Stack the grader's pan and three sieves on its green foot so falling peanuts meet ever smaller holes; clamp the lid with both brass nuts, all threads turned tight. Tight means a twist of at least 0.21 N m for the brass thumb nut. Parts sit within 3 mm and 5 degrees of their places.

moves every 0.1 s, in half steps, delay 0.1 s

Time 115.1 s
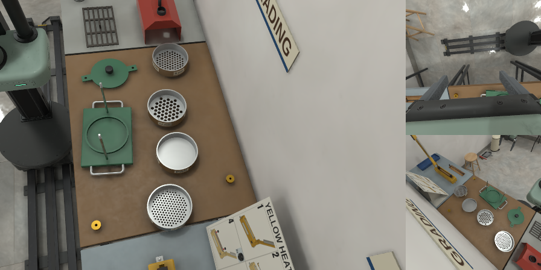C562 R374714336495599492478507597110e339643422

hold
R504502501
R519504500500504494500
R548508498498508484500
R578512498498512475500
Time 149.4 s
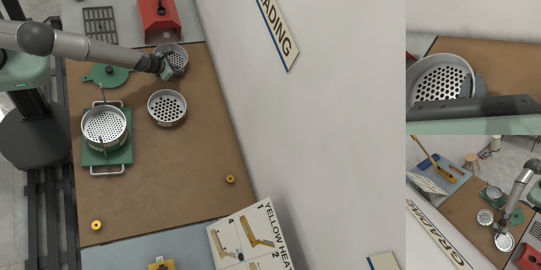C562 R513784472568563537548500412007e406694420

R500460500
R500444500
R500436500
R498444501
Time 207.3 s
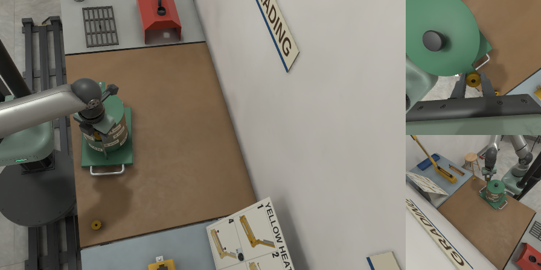C562 R450740368500600500583500444029e375663320

R499500498500616500500
R499500498500616500500
R499500498498616501500
R499500498499614503500e493472547
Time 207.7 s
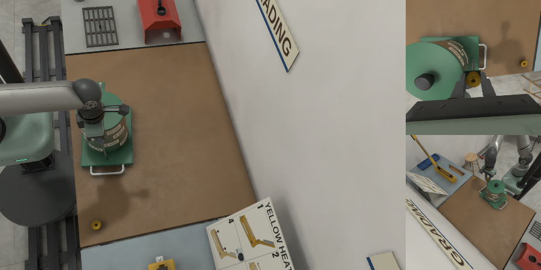C562 R450740368500600500507500400029e371652334

R499500498500614500500e499490515
R499500498500616500500e499498504
R500500500500616500500e501500502
R500500500500614500500e501500502
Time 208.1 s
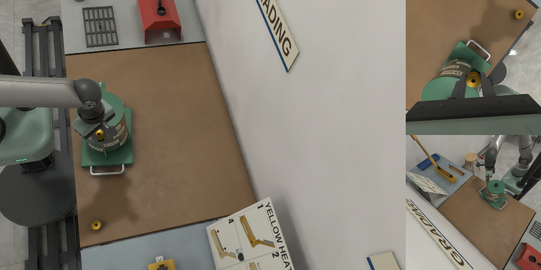C562 R450740368500600500427500431029e370648341

R500500500500602500500e503504490
R500498500500576500512e502504493
R500498500500512500500
R500498500500448500500
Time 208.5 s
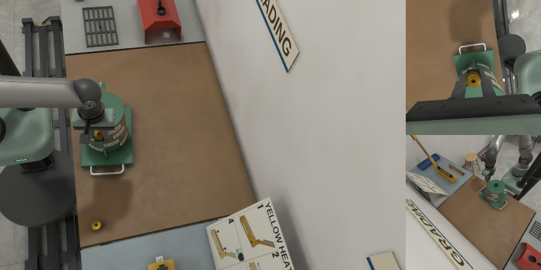C562 R450740368500600500400500499029e370648340

R499502498501408502500
R499502498501390502500
R500500500500384500500e517550435
R501500502500384500500
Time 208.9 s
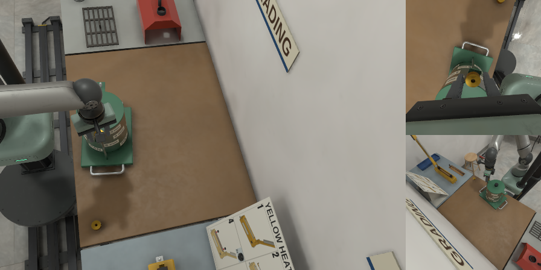C562 R450740367500600500418500443041e372655330

R500502500500384500500
R500500500500384500500e523558445
R500500500500384500500
R500502500500384500500
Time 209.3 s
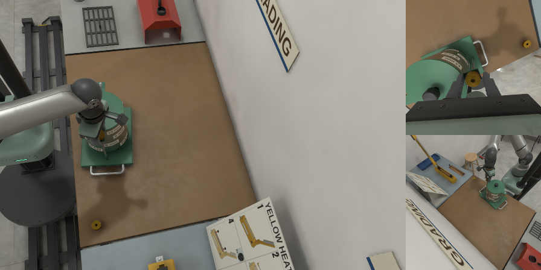C562 R450739367500600500493500400041e376667317

R500502500500386500500e525562462
R500500500500384500500
R500500500500384500500
R500500500500384500500e525558476
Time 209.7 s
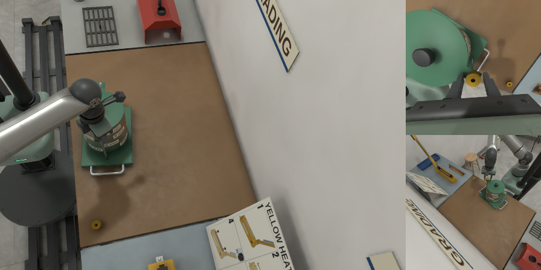C562 R450740367500600500574500432041e381680308

R500502500500384500500
R500502500500386500500e528558484
R499500503498386501500
R502500499498384501500e514524497
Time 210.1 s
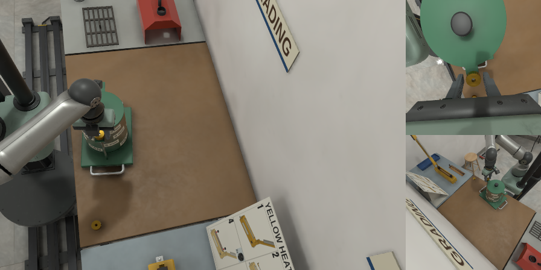C562 R450740367501600500599499515041e387693303

R500500500500384500500e503502501
R498500501501384502500e500500500
R500500500500384500500e501498502
R500500500500386500500e504506501
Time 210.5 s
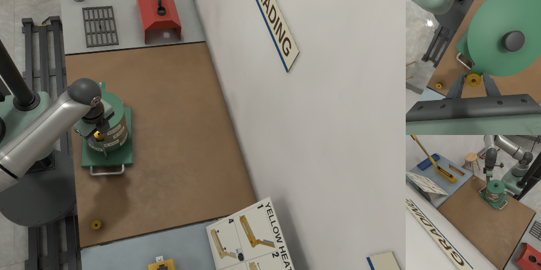C562 R450740368500600500550500586041e389696302

R500500500500400500500e501498502
R502500499500418500500e499496503
R500500500500452500500
hold
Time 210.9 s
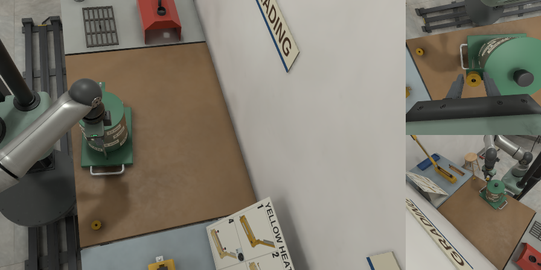C562 R450740367500600500476500597041e388696303

R500500500
hold
R500500500500506500460
R500500500500534500500
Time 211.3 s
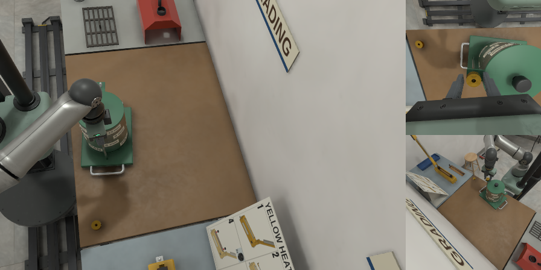C562 R450740367500600500470500595041e389697302

R499500498498568501500
R499500498498594501500e481456511
R499500498500610500500
R499500498500616500500
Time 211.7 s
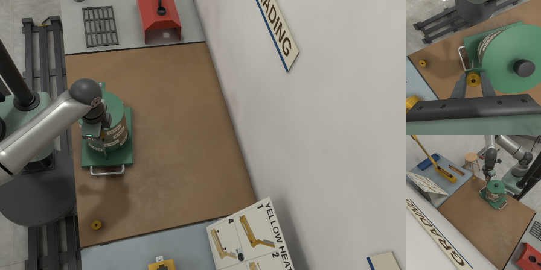C562 R450740368500600500516500599028e386690304

R499500498498618501500e476442523
R499500498498616501500
R500500500500616500500
R499500498500618500500
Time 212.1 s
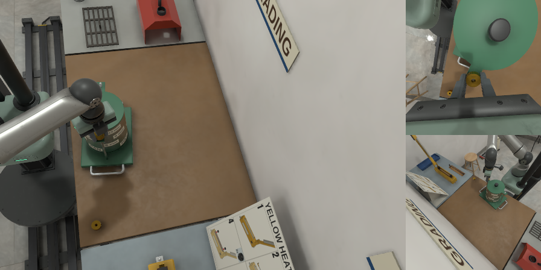C562 R450740368500600500586500550028e381678309

R499500498498616501500
R499500498498616501500
R500500500500616500500
R500500500500616500500
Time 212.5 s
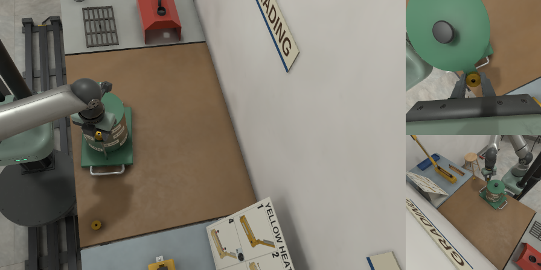C562 R450740368500600500593500463028e375664319

R499500498500616500500
R499500498498616501500
R499500498498616501500
R500500500500616500500e490468556
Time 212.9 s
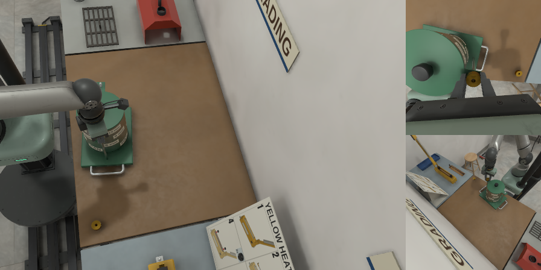C562 R450740368500600500530500404028e371653333

R499500498500616500500e494482536
R499500498500614500500e499494515
R499500498500616500500e501498504
R499500498500616500500e503500501
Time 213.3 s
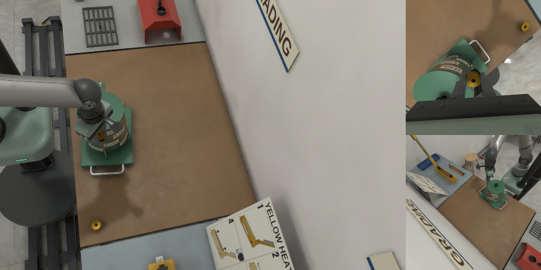C562 R450740368500600500444500417028e370648341

R499500498500614500500e501502496
R499500498500602500500e502504493
R499500498500582500500e502506489
R499500498500548500500
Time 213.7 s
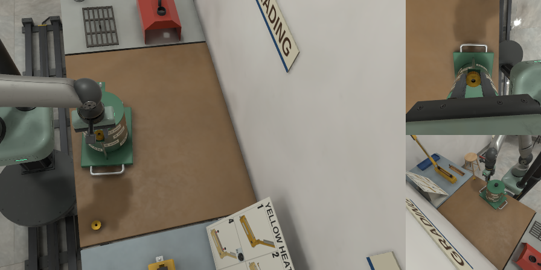C562 R450740368500600500401500487028e370648340

hold
hold
R499500498500500500518
hold
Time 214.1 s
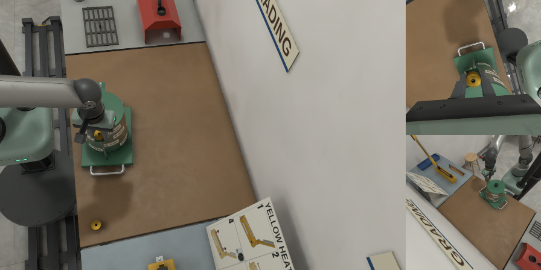C562 R450740368500600500400500508028e370648340

R500500500500498500500
hold
R500496500500498500508e502504493
R501476497500498500500e494502494
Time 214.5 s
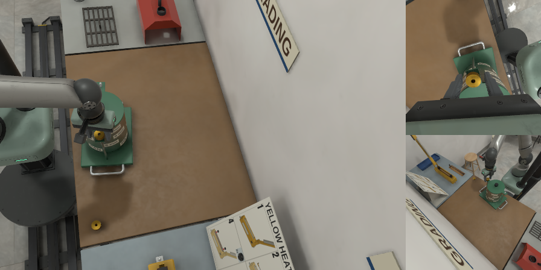C562 R450740367500600500400500508046e370648340

R500466489500492500500e489508481
R499496462500470500500e495530444
R499538430500450500500e502548421
R498562418501438502500
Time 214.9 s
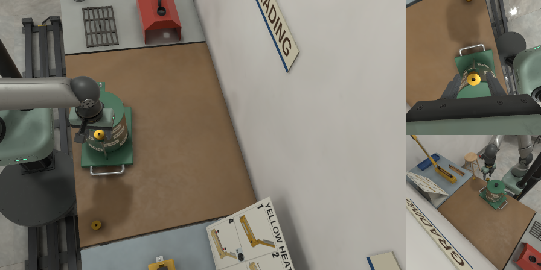C562 R450736364500600500400500497054e368651334

R498566418500434500500
R500566417500432500500
R498564418500432500500e495556438
R498566418499432498500e491554446
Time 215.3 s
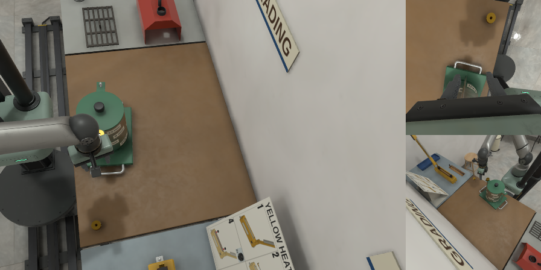C562 R449750345500600500414500450054e368664316

R499564420499430498500e489560445
R498564418498430501500e489568445
R498564418498434501500
R500562422500438500500
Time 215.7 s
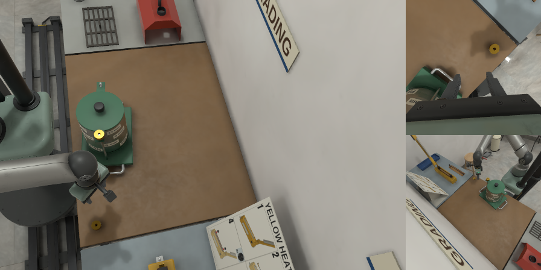C562 R449765327500600500451500413054e366678303

R500556428500444500500
R499544443499456498500
R499530462499472498500
R500514481500486500500
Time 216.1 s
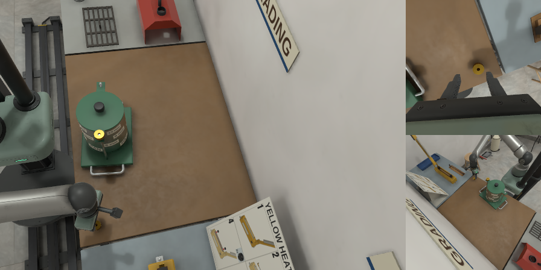C562 R448777311500600500491500400054e364691296

R501504496
hold
hold
hold
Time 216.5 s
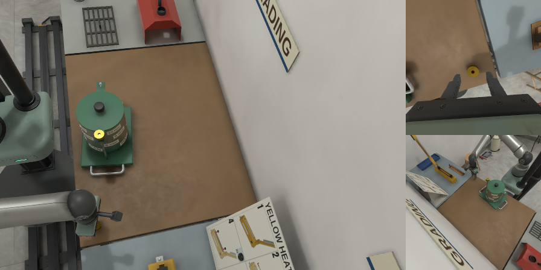C562 R448779309500600500497500400054e363693295

hold
hold
R501500502
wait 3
R498520501
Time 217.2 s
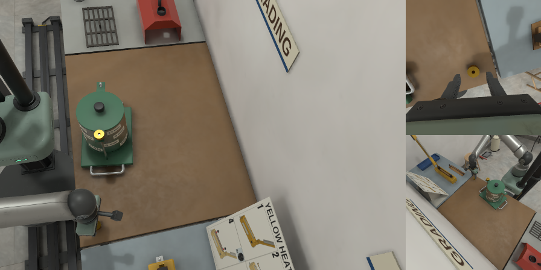C562 R448779309500600500497500400054e364692295

R500538500
R500540500e507524491
R500534500e506522492
R500524500e505514496
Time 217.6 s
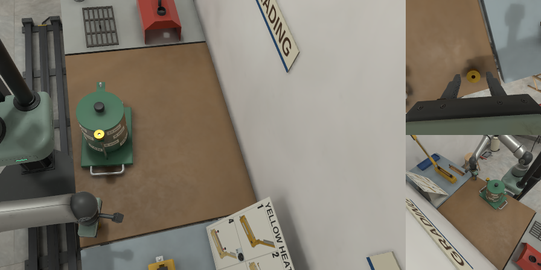C562 R448786309500600501497501400054e365696294

R500514500e504506499
R500506500e502502499
Re499504498
hold
